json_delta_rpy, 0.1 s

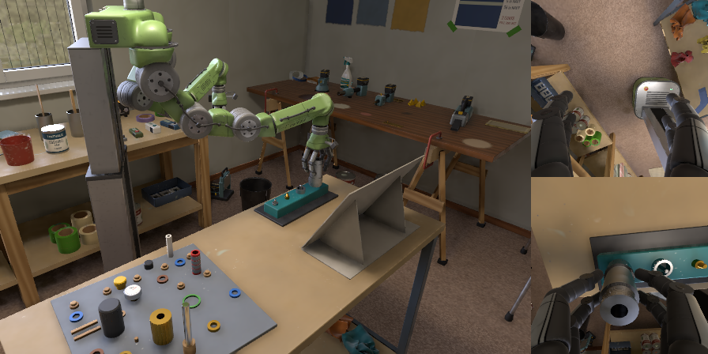R 649 -102 122, 0 -1 -100, -90 -44 0, 43, tips 18 -30 147, 18 29 146, -18 30 147, -18 -29 146. L 346 401 167, 0 0 -100, 0 -100 0, 126, tips 18 74 147, 18 -74 147, -18 -74 147, -18 74 147. Base. Camera 97 -1373 751, 24 87 -44, 97 -25 2

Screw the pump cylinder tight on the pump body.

{"right": {"position": {"x": 0.1, "y": 0.5, "z": 0.0}, "rotation": {"roll": 0.2, "pitch": 0.0, "yaw": 11.5}}}
